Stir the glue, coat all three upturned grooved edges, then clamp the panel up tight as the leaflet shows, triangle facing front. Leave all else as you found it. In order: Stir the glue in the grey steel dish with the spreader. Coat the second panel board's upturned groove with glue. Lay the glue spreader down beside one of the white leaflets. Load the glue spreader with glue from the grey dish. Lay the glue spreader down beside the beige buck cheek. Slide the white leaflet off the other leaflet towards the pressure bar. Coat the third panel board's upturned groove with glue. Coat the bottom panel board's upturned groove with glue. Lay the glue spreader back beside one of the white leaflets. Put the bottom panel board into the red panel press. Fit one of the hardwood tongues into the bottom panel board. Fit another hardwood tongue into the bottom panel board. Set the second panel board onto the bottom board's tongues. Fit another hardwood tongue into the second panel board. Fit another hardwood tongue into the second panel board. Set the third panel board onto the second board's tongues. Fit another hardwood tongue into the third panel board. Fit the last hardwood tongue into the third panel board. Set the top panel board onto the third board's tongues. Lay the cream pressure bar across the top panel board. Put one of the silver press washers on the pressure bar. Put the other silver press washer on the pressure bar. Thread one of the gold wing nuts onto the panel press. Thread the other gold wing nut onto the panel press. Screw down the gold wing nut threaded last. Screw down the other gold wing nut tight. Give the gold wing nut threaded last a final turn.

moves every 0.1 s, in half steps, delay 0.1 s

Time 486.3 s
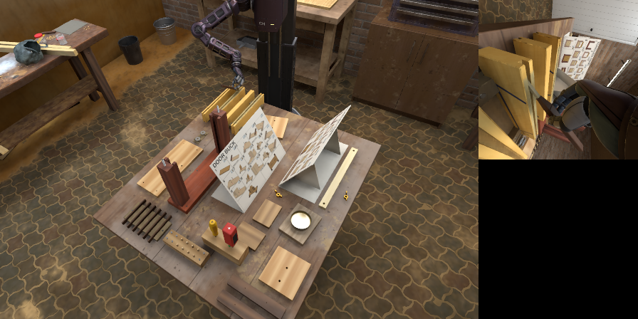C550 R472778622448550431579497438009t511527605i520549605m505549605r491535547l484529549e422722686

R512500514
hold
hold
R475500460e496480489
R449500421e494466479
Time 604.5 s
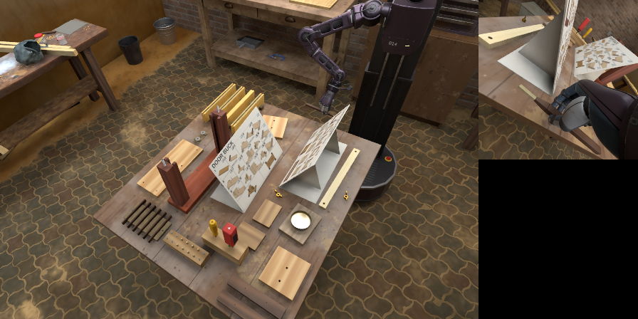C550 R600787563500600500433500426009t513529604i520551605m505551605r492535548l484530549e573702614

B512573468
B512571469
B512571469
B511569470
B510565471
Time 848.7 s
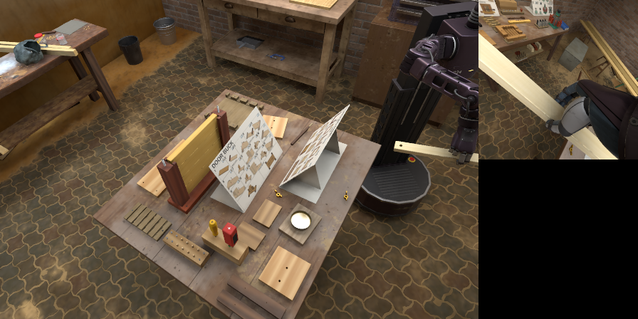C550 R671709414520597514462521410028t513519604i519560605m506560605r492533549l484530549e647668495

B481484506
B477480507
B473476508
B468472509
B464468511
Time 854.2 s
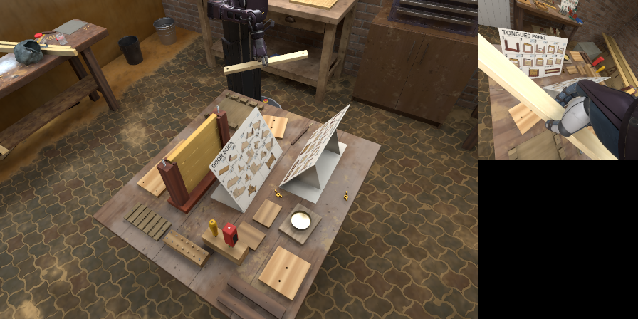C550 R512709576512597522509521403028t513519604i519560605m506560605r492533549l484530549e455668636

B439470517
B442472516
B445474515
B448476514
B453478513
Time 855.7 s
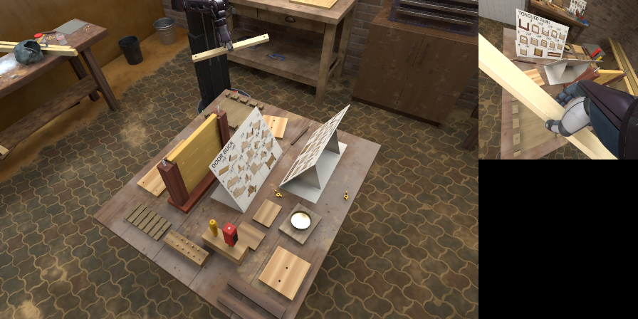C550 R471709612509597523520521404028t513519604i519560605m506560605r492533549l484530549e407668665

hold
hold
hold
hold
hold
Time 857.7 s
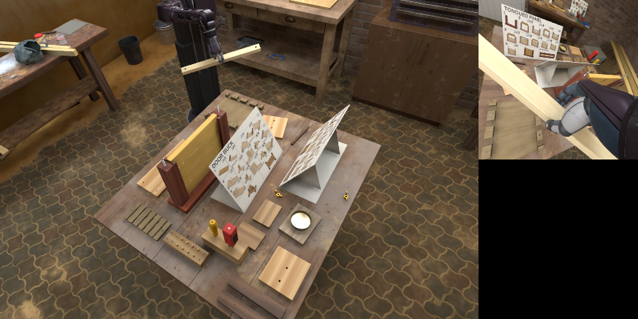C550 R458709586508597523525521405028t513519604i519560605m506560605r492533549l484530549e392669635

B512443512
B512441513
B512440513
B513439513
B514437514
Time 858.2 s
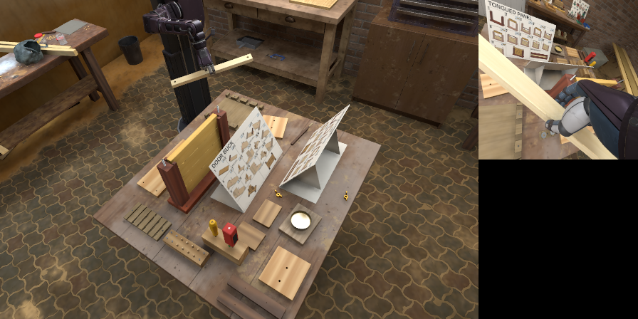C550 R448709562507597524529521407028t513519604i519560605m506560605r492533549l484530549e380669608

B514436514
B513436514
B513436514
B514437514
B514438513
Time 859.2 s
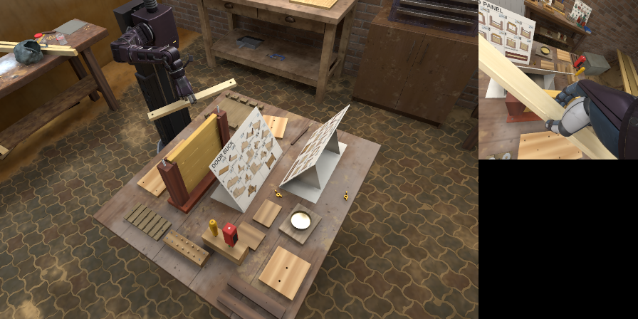C550 R430709509505597524539521410028t513519604i519560605m506560605r492533549l484530549e357668548

B511449511
B510451511
B510455509
B509458509
B508463508
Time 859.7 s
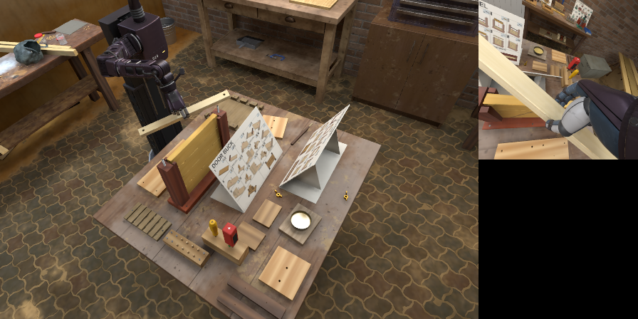C550 R424709486503597525542521412028t513519604i519560605m506560605r492533549l484530549e349668519

B506467507
B506471506
B505475506
B504480505
B503484503
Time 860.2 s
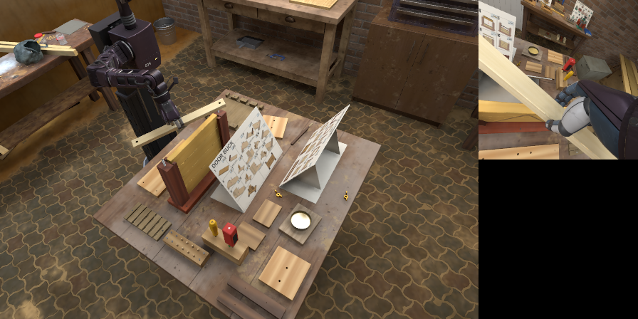C550 R421709473503597525545521413028t513519604i519560605m506560605r492533549l484530549e346668506

B502489502
B501494501
hold
hold
hold
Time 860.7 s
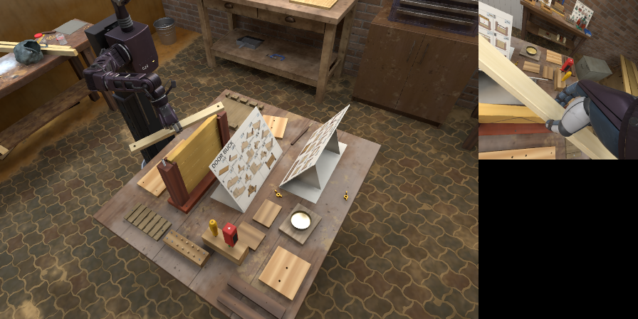C550 R420709469503597525545521413028t513519604i519560605m506560605r492533549l484530549e345668503

hold
hold
R508500510493486499500
R518502519487472499500
R520502522482464499500
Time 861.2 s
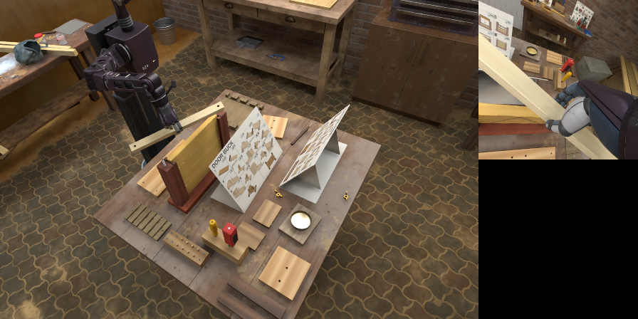C550 R421709470502598522550518415028t513519604i519560605m506560605r492533549l484530549e345669503

R517500521481464497500
R520504522481464497500
R524508527483464496500
R530514531484464498500
R530522531484466498500
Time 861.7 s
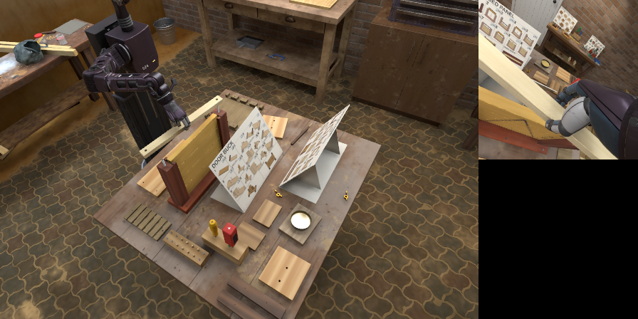C550 R426711474499600508572506431028t513519604i519560605m506560605r492533549l484530549e344670502

R522532523488476498500
R510538513495488498500e503510497
R502526506e499506498
R500508504500498500500
hold
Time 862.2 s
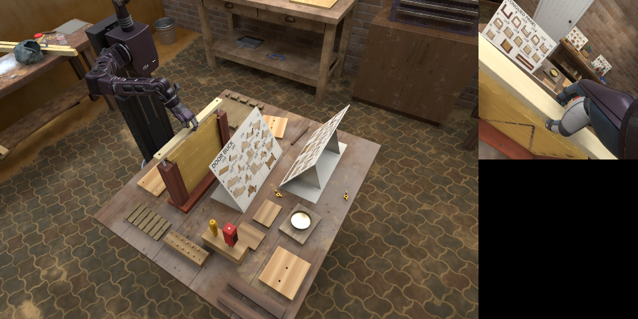C550 R431719478500600500583500445028t513519604i519560605m506560605r492533549l484530549e345673502

hold
hold
R499504503
R500510504
R500510504500498500500
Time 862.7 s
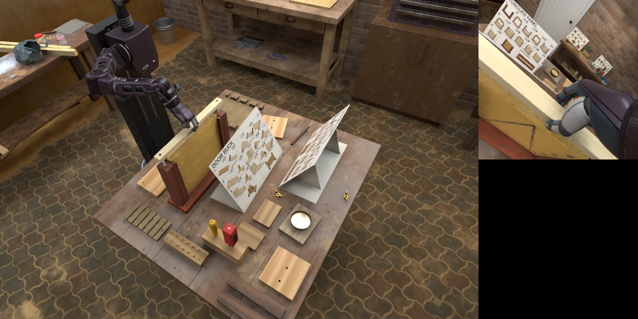C550 R431719478500600500584501445028t513519604i519560605m506560605r492533549l484530549e345674501

R500508504
R499506503
R499508503
R499512503
R500520504
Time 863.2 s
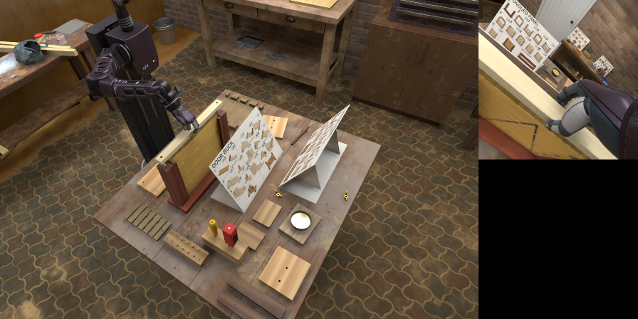C550 R431722478499600501584501446028t513519604i519560605m506560605r492533549l484530549e345675501

R500524504
R500524504
R499518503
R499512503
hold
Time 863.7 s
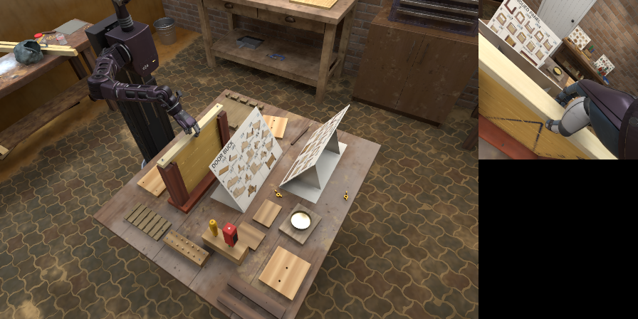C550 R431728478499600501584501446028t513519604i519560605m506560605r492533549l484530549e345678501

R500500504
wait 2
R500500504t501515496i499492498m500493498l500500501
Rt501500500i500499500m500499500l500501500
Rt500498500i500502500m500502500l501500500
Rt500496500i500504500m500504500l501500500
Rt500490500i500510500m500510500r500500502l500501500
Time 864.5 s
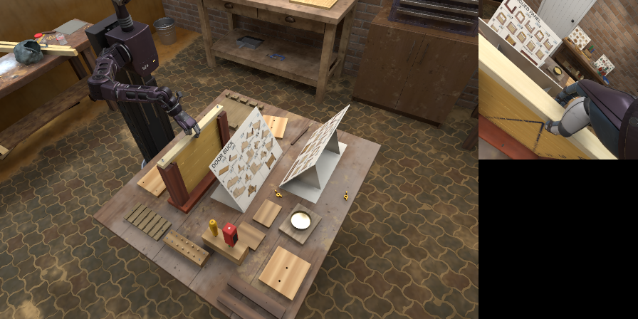C550 R431729478500600501584501446034t513516605i519562605m506562605r492534549l484530549e345678500

Rr500500503
Rt500495500i500504500m499504500l499502500
hold
Rt500501500r500500502
Ri501499500m500499500
Rl500501501
Rr500500502
hold
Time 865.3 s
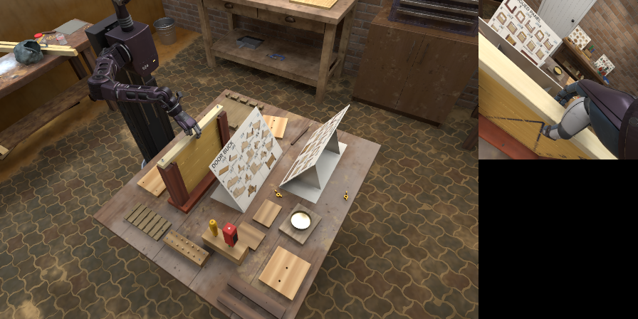C550 R431729478500600501584501446047t513509605i520569606m505569605r492533554l482533550e345678500

R499494503
R499476503r499500501
R498456505
R492444523498494501500
R481444544498486501500e473470502
R471460572498474501500
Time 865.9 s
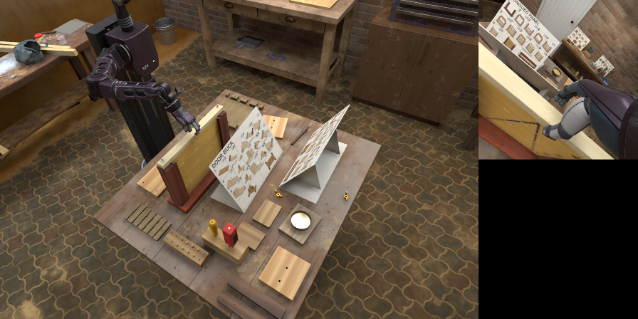C550 R430721481499600500585501448047t513509605i520569606m505569605r491533555l482533550e342674501

R466484591499466498500
R470514598500462500500
R477540598500460500500
R484560595503460501500
R489572591503462501500
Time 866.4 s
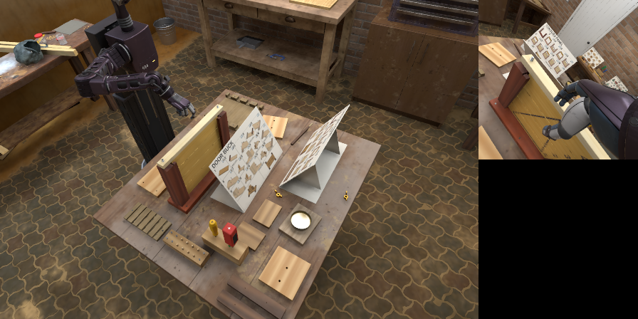C550 R423722502500600498597499475047t513509605i520569606m505569605r491533555l482533550e333676499

R493580585503462501500e507526495
R496584581502462499500e511526496
R497588579502462499500
R499590574502462499500
R500592571503462501500
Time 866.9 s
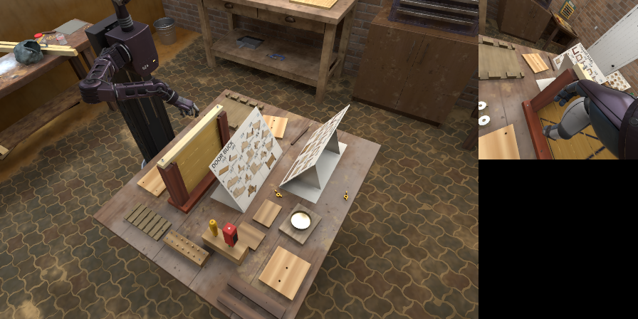C550 R422740520500600499600500505047t513509605i520569606m505569605r491533555l482533550e336681499

R500592569500462500500
R502594568500462500500e545542506
R501594566500464500500e551542508
R502594564500464500500
R502594564502462499500
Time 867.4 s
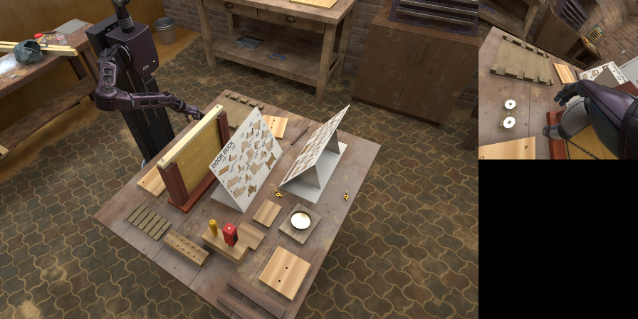C550 R422764537500600500593500537047t513509605i520569606m505569605r491533555l482533550e347692500

R504596563500462500500
R505594561499462498500
R503596561499462498500
R503590557500464500500e554556537
R502558538500476500500e529544525
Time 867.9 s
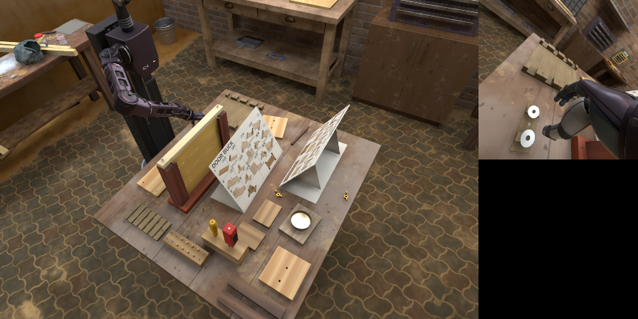C550 R423788552500600500576500565047t513509605i520569606m505569605r491533555l482533550e362704506

R500522517e506520509
Re498506501
hold
hold
R501516502t500504500i499498500m500498500e494518502
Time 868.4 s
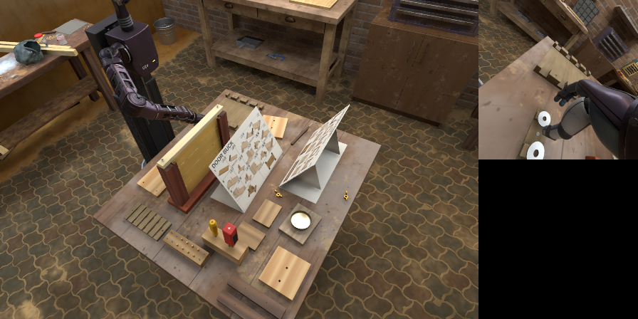C550 R423796557500600500569500573047t513509605i520569606m505569605r491533555l482533550e366710509

R500532500498498501500t500515498i499493499m500493499r500501499l500500498e491536506
R498536501t500506500i500497500m500497500r500501500l500500499
R499530503t499498500i501500500m500501500r500500501l501500500
R499526503i500502500l500500501
R501526502t500495500m500502500
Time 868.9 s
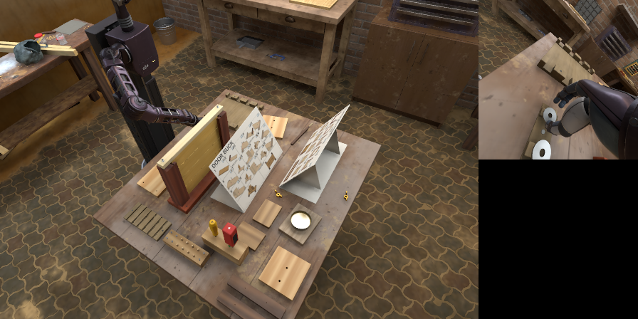C550 R423802557500600500568500573036t513517604i520565605m505565605r491534555l482533549e365716511

R501516502i500501500
hold
hold
hold
Rt500512500i500488500m500488500
hold
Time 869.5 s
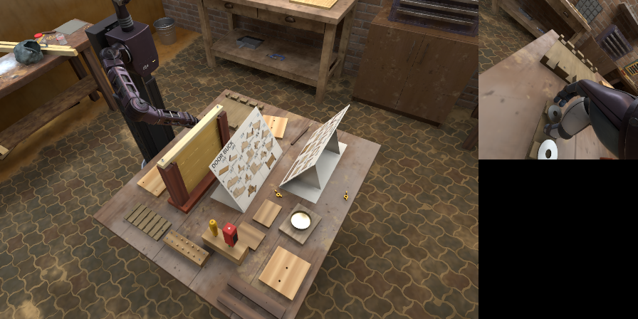C550 R423805557500600500568500573042t513512604i520567605m505567605r491534556l482533550e366719512

Rt500512500i500489500m500488500
Rt500503499i499498499m500499499r500500499
Rt500507498i499498499m500498498r500500498l501500498
Rt501512497i499496499m500496498r500500497
Rt501511497
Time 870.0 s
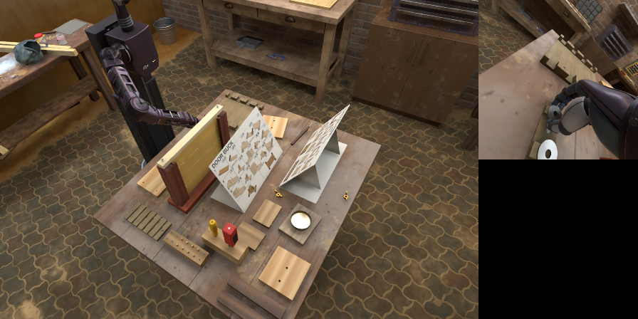C550 R423805557500600500568500573023t513521604i520557605m505558605r491534554l482533549e366719512

Rt501511498i499494499m500494499r500500498l501500498
Ri499493498m500493498r500500498
Rr500500498l501500498
Rt501511497r500500498l500500498
Ri500495499r500500498l501499501
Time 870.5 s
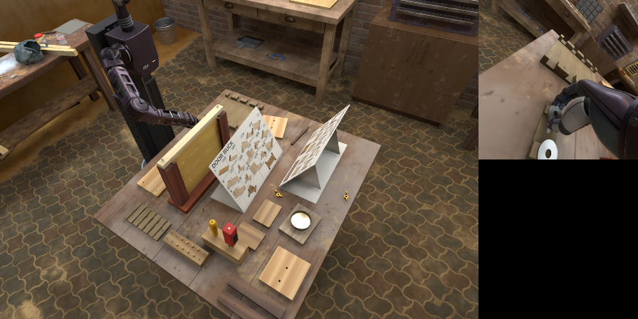C550 R423805557500600500568500573022t513522605i520556605m505557605r492533551l483533546e366719512

Rt501512497l501499501
hold
Rl501499501
hold
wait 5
R499476503
